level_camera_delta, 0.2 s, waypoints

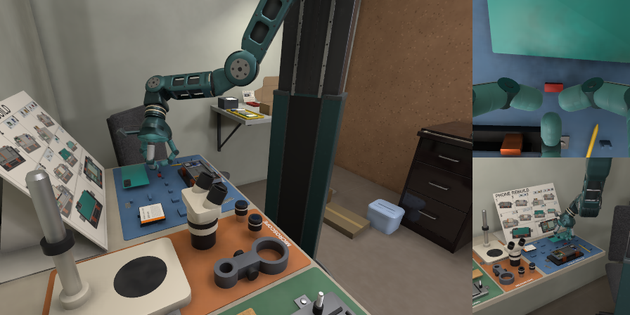R -240 326 694, -3 100 -2, 0 2 100, 16, tips 0 -17 136, 14 8 136, -14 8 136. Base. Camera 1160, 1 38 92, 100 -2 0

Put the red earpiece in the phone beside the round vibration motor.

R498514501502500498501t500500500i500500500m500500500
